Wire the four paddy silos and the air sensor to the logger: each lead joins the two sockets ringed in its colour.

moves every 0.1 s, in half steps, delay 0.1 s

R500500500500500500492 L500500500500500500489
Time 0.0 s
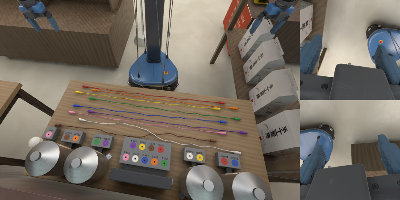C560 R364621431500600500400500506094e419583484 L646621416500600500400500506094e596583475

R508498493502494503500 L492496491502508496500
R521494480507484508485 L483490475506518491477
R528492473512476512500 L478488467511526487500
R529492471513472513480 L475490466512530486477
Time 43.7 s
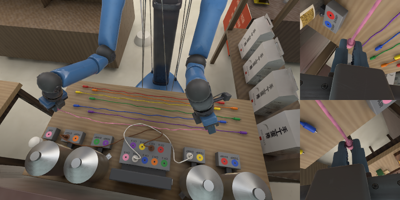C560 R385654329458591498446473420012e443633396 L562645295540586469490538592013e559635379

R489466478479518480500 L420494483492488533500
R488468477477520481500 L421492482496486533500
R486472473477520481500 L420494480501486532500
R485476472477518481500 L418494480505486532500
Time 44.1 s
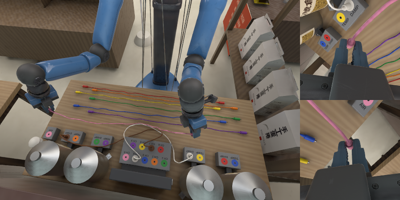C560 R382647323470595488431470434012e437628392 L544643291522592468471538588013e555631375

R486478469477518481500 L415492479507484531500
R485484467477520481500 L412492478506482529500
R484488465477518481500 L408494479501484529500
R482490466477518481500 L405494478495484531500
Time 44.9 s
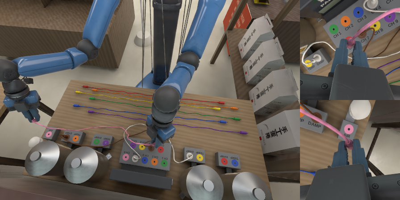C560 R375643308491591459407478471012e425619390 L501641281484592465436518575013e543619366

R486520473477518481500 L406496480485484530500
R489528478477520481500 L408502479485484530500
R490532487477520481500 L410514479487484529500
R495538496477518481500 L425542485487484529500
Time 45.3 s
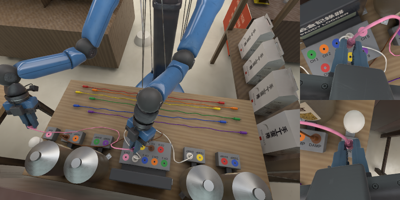C560 R372649303497583445401489488012e424621394 L480642276470584454424508565013e537618368

R497542499478518483500 L447566490486484527500
R498554501482516485500 L474580495489488521500
R501562502487510489500 L495580499493494511500
R501556502494506494500 L503562501496498505500
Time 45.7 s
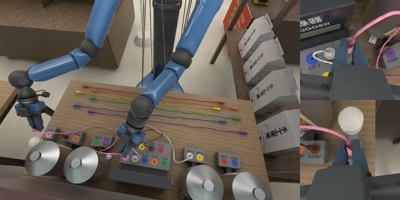C560 R372659303499576435400499499012e425626399 L472656275463575446418500557013e537622372

R501540502499502498500 L503538501
R501520502 L502516499
hold
hold
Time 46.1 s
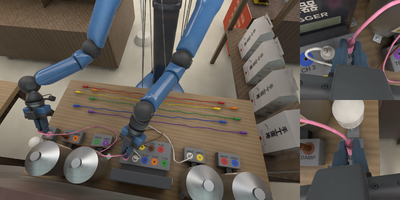C560 R372666303499575433400500501012e426628400 L472663275462574445418500557013e538624374

R500498500
hold
R500500500 L501502502
R501510502 L501512502
R501520502498500501500 L501524502
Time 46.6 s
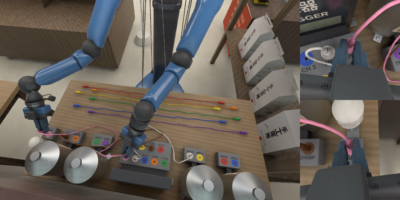C560 R372667303499575433400500501012e426628400 L472664275462574445418500557013e538624374

R501524502 L501526502
R501524502 L501526502
R499534503 L500536500
R498546501 L500548500
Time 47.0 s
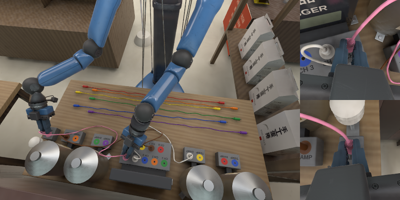C560 R372670303499573432400499501012e427629401 L472667275461573444418500557013e539625374

R500544500 L501546502
R500534500 L501536502
R500516500 L501518502
R500498500 L501498502
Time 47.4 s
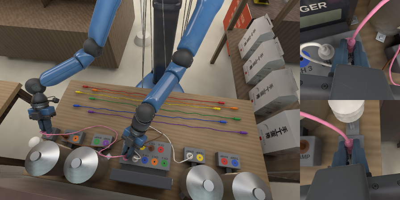C560 R372671303499572430400499501012e426629401 L472669275460572443418500557013e539625374

R500496500 L501496502
L500498500
R500498500
hold
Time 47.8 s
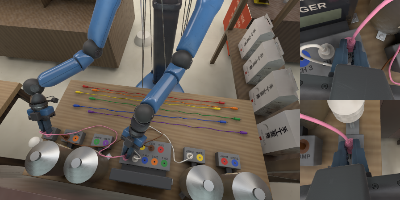C560 R372671303499574433400500501012e427629401 L472669275462574445418500557013e539625374

hold
hold
hold
R501496502
hold
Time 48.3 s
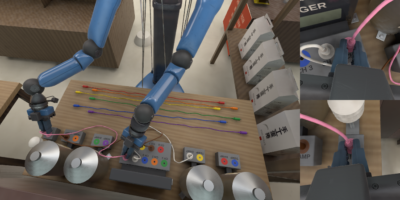C560 R372671303499574433400500501012e427629401 L472669275462574445418500557013e539624374

hold
R501496502500500500510 L501500502500500500510
R501496502500500500508 L501500502500500500507
hold
hold
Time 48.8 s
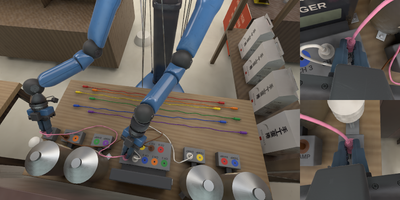C560 R372671303499574433400500501014e427629401 L472669275462574445418500557019e539625374

L500498500
R500498504 L501494502
R499482517 L512478516
R500464531501498502500 L522458533501502497500
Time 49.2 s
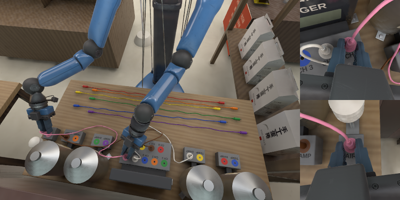C560 R372670304499574433400500501020e427629401 L473668275462574445418500557020e539625374

R502450538507494508500 L528430542504506491500
R505446539514488512500 L530414542509510483500
R501450529519484516500 L535412539510514478500
R501458521523482519500 L546418533511516472500
